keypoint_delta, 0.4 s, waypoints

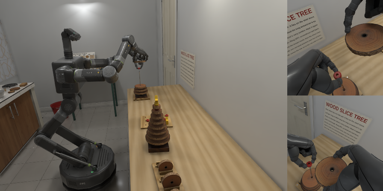R -51 258 1514, -14 91 38, 94 0 34, 83, tips 15 -1 124, 23 92 126, 6 102 125, -10 43 56, -22 42 51. L -60 341 1617, -5 91 -41, -98 2 17, 8, tips 16 -30 124, 15 -61 125, 6 -45 65, -10 -42 58, -22 -42 53. Base. Camera 628, -2 35 94, 100 6 0

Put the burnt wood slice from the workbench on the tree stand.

R500500501514501502486501494t500513501i500497500m500490500r500500500l500500500 L501511496504500499489500502t499494499i501506498m500500501r500500500l501500500 B500500500
